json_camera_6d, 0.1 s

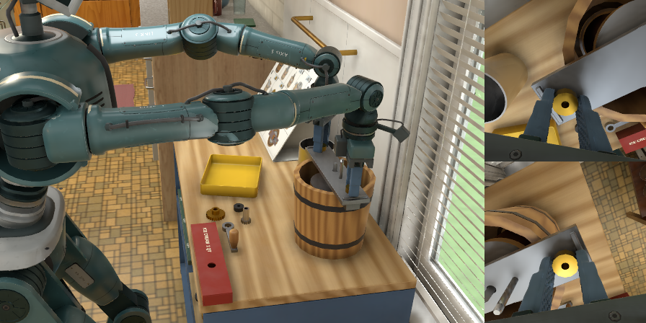R 234 53 1154, -1 89 47, -1 47 -89, 26. L 193 -42 1335, -1 89 46, -52 39 -76, 26. Base. Camera 786, 1 -89 -46
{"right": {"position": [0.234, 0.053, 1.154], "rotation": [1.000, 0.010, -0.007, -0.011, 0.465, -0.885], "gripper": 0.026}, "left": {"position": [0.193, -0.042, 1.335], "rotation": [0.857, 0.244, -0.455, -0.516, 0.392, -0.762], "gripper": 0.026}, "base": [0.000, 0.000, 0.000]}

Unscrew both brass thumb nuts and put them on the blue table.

{"right": {"position": [0.234, 0.053, 1.154], "rotation": [1.000, 0.010, -0.007, -0.011, 0.465, -0.885], "gripper": 0.037}, "left": {"position": [0.193, -0.041, 1.335], "rotation": [0.857, 0.243, -0.454, -0.516, 0.392, -0.762], "gripper": 0.037}, "base": [0.000, 0.000, 0.000]}
